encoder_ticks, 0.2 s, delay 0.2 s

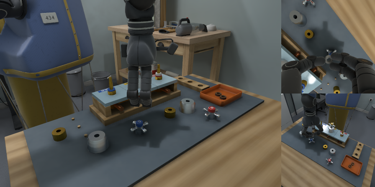R joints 120 37 -121 115 -69 16 -128, 701 -200 925, 0 0 -100, 38 -92 0, 11, tips 0 -19 158, 15 16 160, -15 15 160. Torso joints 597. Camera 941 -592 1165, -48 76 -43, 85 52 -3
3411,2472,668,3353,1260,2226,586,11,0,-19,158,15,16,160,-15,15,160,597

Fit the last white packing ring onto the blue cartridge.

3464,2486,707,3482,1246,2258,703,0,0,-16,157,15,13,159,-15,12,159,596
